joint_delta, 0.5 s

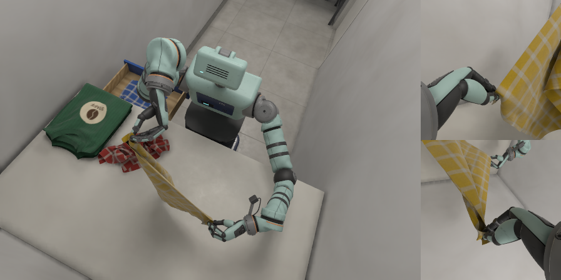R joints 137 24 -14 53 69 -120 -42, 610 -64 1417, 91 -39 -13, 31 86 -41, 0, tips 13 34 104, 18 41 105, 4 39 105. L joints 72 52 -9 79 117 -71 44, 670 182 1086, 0 -86 -51, -93 19 -32, 0, tips 12 -34 104, 18 -39 105, 4 -37 104. Torso joints 134. Base. Camera 787 141 1898, -45 -9 -89, -38 92 10

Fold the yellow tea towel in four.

R466495504552455487680500t505537476i496474484m501487492 L499554514519475488488500t507463477i496524485m502510493 B500500500
